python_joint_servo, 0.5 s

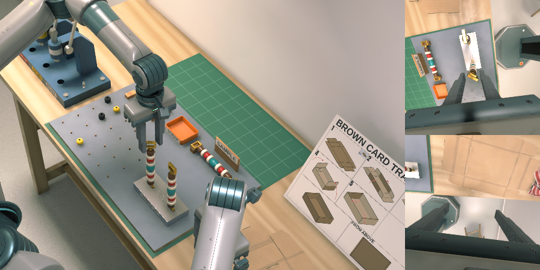R joints 111 74 -88 116 -74 107 -135, 463 -440 272, 0 0 -100, 0 -100 0, 128. L joints 113 15 -102 101 -70 80 -6, 543 -9 219, 0 0 -100, -100 -4 0, 40. Torso joints 674. Base. Camera -8 -986 1480, 40 54 -74, 84 -54 5
right.servo_j([1.944, 1.283, -1.533, 2.025, -1.294, 1.876, -2.355])
right.gripper.move(0.128)
left.servo_j([1.967, 0.262, -1.781, 1.767, -1.218, 1.405, -0.099])
left.gripper.move(0.040)
torso.move(0.674)
base.move(0.000, 0.000, 0.000)

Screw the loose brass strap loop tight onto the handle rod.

right.servo_j([1.943, 1.284, -1.533, 2.026, -1.295, 1.875, -2.355])
left.servo_j([2.099, 0.223, -1.956, 1.769, -1.100, 1.252, 1.191])
